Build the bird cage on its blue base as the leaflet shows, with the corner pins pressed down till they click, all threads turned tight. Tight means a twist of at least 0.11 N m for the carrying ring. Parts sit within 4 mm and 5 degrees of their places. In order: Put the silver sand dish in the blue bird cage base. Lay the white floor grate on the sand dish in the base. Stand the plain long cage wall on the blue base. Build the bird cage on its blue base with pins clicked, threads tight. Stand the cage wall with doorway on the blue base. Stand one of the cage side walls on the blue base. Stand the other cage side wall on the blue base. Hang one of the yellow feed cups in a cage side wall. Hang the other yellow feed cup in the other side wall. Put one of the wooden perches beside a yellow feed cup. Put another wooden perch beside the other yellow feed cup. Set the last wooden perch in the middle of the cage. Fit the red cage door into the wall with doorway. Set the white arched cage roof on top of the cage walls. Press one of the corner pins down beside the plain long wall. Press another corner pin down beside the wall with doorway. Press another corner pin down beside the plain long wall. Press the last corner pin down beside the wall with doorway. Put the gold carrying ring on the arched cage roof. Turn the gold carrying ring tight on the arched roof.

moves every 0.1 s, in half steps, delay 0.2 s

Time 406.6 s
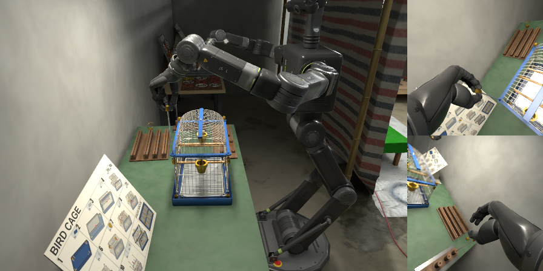C526 R487592649474594477428465440017t515531624i524563625m507563625r490541565l479539560e582577710 L467584481498600499590501457007t516468624i525446626m507445625r490457556l478458551e559566456

L513554501e524520482
L513580501
L507588498t503484495
L503592499
L502588501
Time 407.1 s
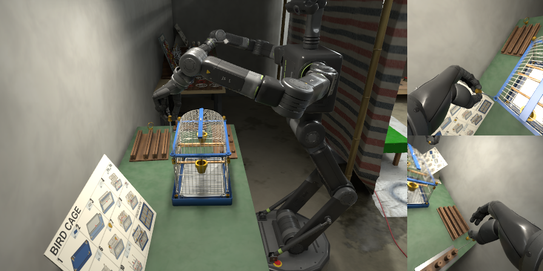C526 R487592649474594477428465440017t515531624i524563625m507563625r490541565l479539560e582578710 L469598481498600499590501457007t516468624i525446626m507445625r490457556l478458551e563571452

L502558501
hold
hold
L504496501
hold
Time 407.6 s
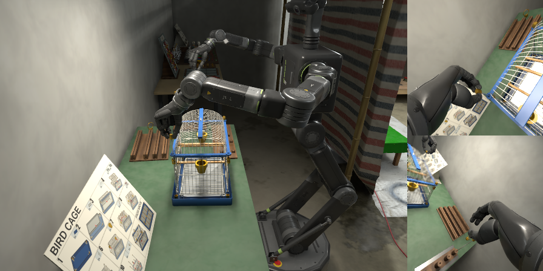C526 R487592649474594478428465440017t515531624i524563625m507563625r490541565l479539560e582578710 L468610481498600499590501457007t516468624i525446626m507445625r490457556l478458551e565576451

hold
hold
L502516501
L500532500
L501540498
L503538499
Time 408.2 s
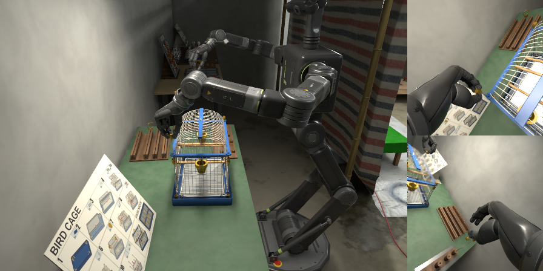C526 R487592649474594477428465440017t515531624i524563625m507563625r490541565l479539560e582578710 L468611481498600499590501457007t516467624i525446626m507445625r490457556l478458551e565576451

L503536499
L502534501e503506499
L502532501e503502499
L504540500
L505538498
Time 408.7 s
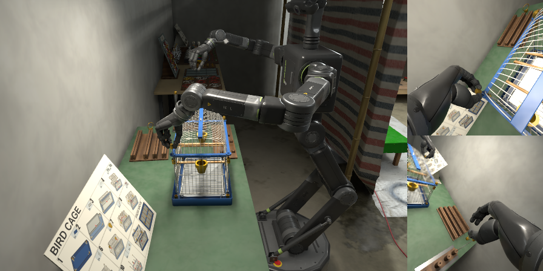C526 R487592649474594477428465440017t515531624i524563625m507563625r490541565l479539560e582577710 L468620481497600499590502457007t515467624i525446626m507445625r490457556l478458551e565578451

L502526494i497510495m499506497
Lt499490497i499502499m499505497
L503498499t499496499i500500501m500502499
Lt498505502i501495502m500496502r500503510l501503509
Lt499500500i500499500m500499501r500503509l501503508
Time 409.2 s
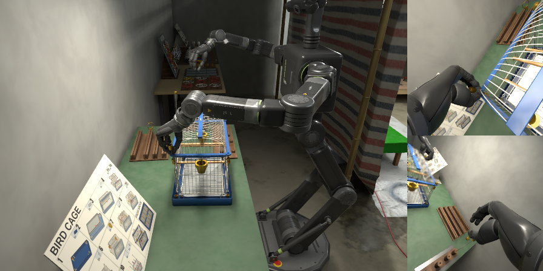C526 R487592649474594478428465440017t515531624i524563625m507563625r490541565l479539560e582577710 L468626481498600499590501457000t517460623i523451624m506449623r490457556l478458551e566580451

Lt500493498i499502499m500502499r500501504l501501504
Lt500494498i499503499m500503499r500500498l501500498
Lt500498499i500499500m500500499r500500498l500500498
Lt499505501i501492501m500493501r500500501l500500501
Lt499510501i501487501m500487501r500499503l500500502
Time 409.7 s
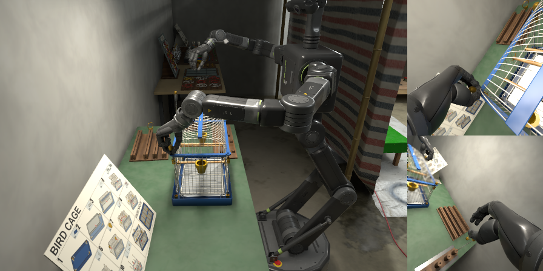C526 R487592649474594477428465440017t515531624i524563625m507563625r490541565l479539560e582577710 L468626481498600499590501457000t516461623i523449625m506448624r490460562l479461556e566580451

Lt499511502i501486501m500487502r500499503
Lt500508501i500491500m500492501r500500502l500500502
hold
Lr500501501
hold
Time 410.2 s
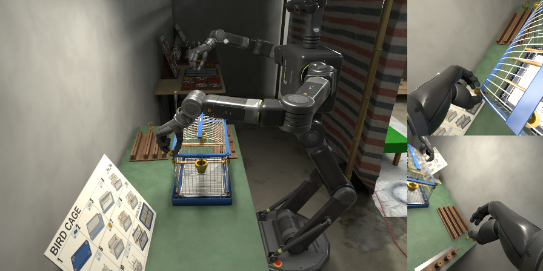C526 R487592649474594477428465440017t515531624i524563625m507563625r490541565l479539560e582577710 L468626481498600499590501457023t515472625i524434625m506434626r490459565l479461559e566580451

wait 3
L504488501501500498500
L504480501501500496500
L504482501
L504492501501500498500
hold
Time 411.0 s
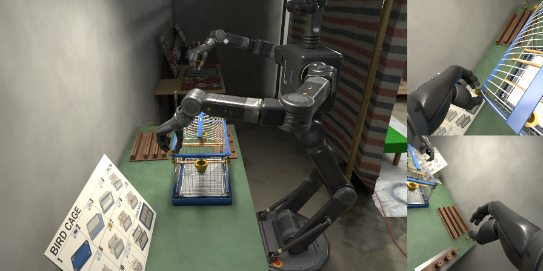C526 R487592649474594477428465440017t515531624i524563625m507563625r490541565l479539560e582577710 L468623481499600500590500457024t515473625i524434625m506434626r490460566l479461559e565579451

hold
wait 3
L503506499
L503512499
L503512499
hold
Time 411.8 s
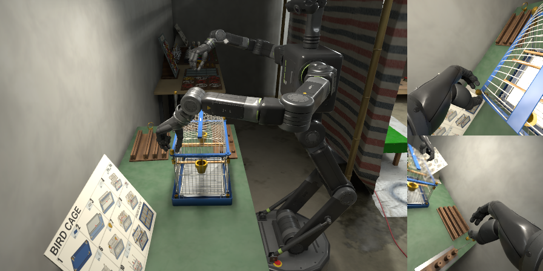C526 R487592649474594477428465440017t515531624i524563625m507563625r490541565l479539560e582577710 L469625481500600500590500457024t515473625i524434625m506434626r490460566l479461559e565579451

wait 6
Lt500496500i500502500m500503500
Lt500494500i500505500m500506500
hold
Lt500495500i500505500m500506500
Lt500495500i500505500m500506500
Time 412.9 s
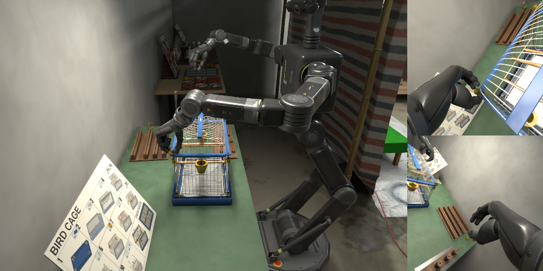C526 R487592649474594477428465440017t515531624i524563625m507563625r490541565l479539560e582577710 L469625481500600500590500457019t515470625i524436625m506436626r490460566l479461559e565580451

Lt500499500i500505500m500503500
Lt500500499i500505500m500500499
Li500505500
hold
Lt500492498i499502499m500505498r500500499
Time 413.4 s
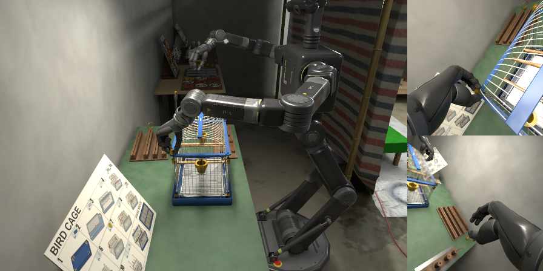C526 R487592649474594477428465440017t515531624i524563625m507563625r490541565l479539560e582577710 L469625481500600500590500457011t515468625i524443626m506440626r490460566l479461559e565580451

Lt501487497i499503498m500507498r500500497l500500497
Lt501488497m500506498l501500497
Lt501488497i499504498m499506498r500500497
Lt501488496i499506498m499507497r500500497l501499498
Lt501487496m499508497l500500498
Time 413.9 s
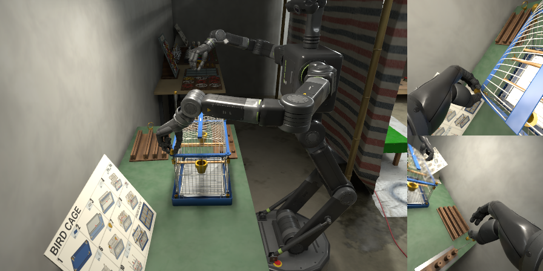C526 R487592649474594477428465440017t515531624i524563625m507563625r490541565l479539560e582577710 L469625481500600500590500457008t516466624i524444625m507441626r490460563l479461557e565580451

Lr500500497l500500498
Lr500500497l500500498
Li498505498l500499498
L502488501t500486496m500508496r500499498l500499498
L502472501i498506498l500499498
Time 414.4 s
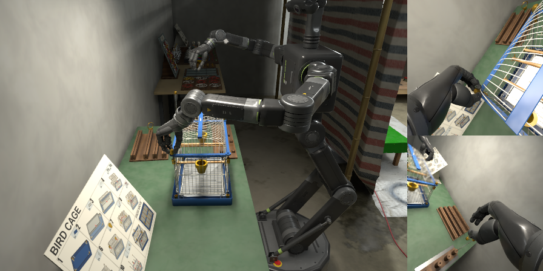C526 R487592649474594477428465440017t515531624i524563625m507563625r490541565l479539560e582577710 L469625481500600500590500457007t516465624i524445625m506441626r491460559l479460554e565580451

L502456501m500509496r499499498
L502448501t500486495r499499499l500499499
L502440501
L502428501r500498499
L504420500
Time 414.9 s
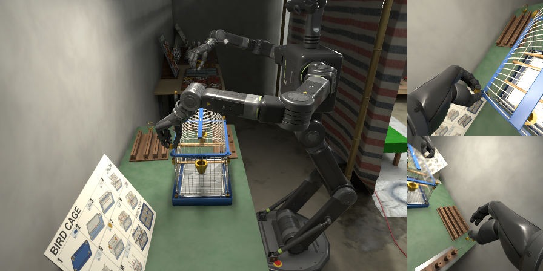C526 R487592649474594478428465440017t515531624i524563625m507563625r490541565l479539560e582577710 L469617481500600500590500457007t516465624i524445625m506441626r490459557l478459551e564577451

L504418500
L504418500e488466508
L504418500
hold
L502504501
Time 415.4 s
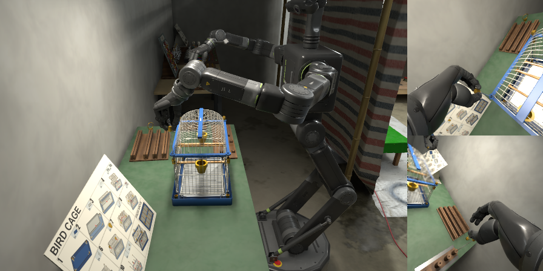C526 R487592649474594477428465440017t515531624i524563625m507563625r490541565l479539560e582577710 L469598481500600500590500457007t516465624i524445625m506442626r490457556l478458551e562570453

L502558501t500484494i499507497m500510495
L503590499
L503580499
L503544499t500483494i498506498
hold
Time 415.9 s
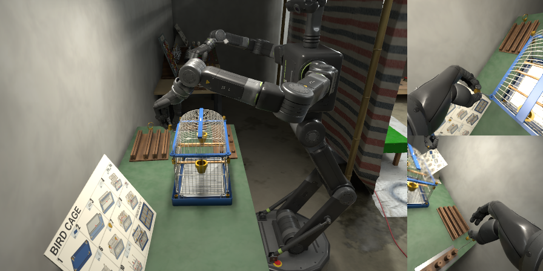C526 R487592649474594477428465440017t515531624i524563625m507563625r490541565l479539560e582577710 L469606481500600500590500457006t516465624i524446625m507442625r490457556l478458551e564575452

L504498501
hold
hold
hold
hold
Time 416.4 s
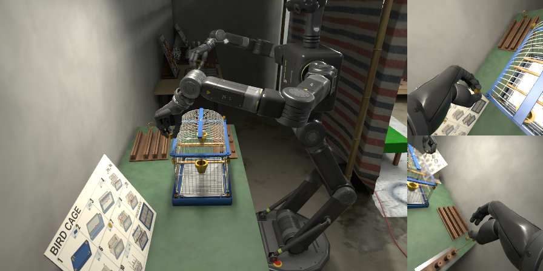C526 R487592649474594477428465440017t515531624i524563625m507563625r490541565l479539560e582577710 L469610481500600500590500457006t516465624i524446625m507442625r490457556l478458551e564575452

L502516501
L503532503
L504540501
L502536501
L502536501e505508498
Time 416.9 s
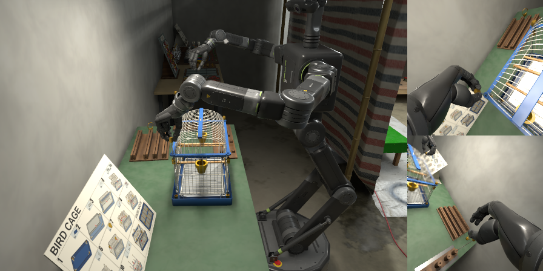C526 R487592649474594477428465440017t515531624i524563625m507563625r490541565l479539560e582577710 L469615482500600500590500457006t516465624i524446625m507442625r490457556l478458551e564577451

L504534501e501504498
L504534500
L504538500
L504538500
L501526498i499503498
